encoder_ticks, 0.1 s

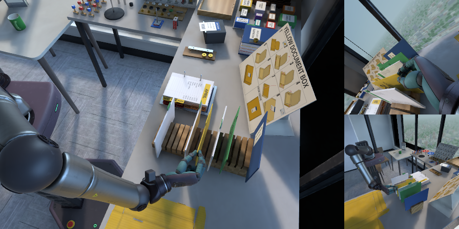R joints 37 71 16 91 -69 -62 95, 645 -30 170, 36 92 -15, 93 -36 0, 0, tips 15 42 124, 23 54 125, 6 54 125, -9 41 58, -20 38 54. Torso joints 891. Base. Camera 589 -329 882, -4 54 -84, 100 5 -2
2471,2861,2234,3088,1262,1340,3131,0,15,42,124,23,54,125,6,54,125,-9,41,58,-20,38,54,891,0,0,2048

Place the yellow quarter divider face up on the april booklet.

2483,2820,2232,3108,1250,1342,3158,0,20,79,102,19,36,116,4,35,114,-10,41,57,-19,38,54,891,0,0,2048
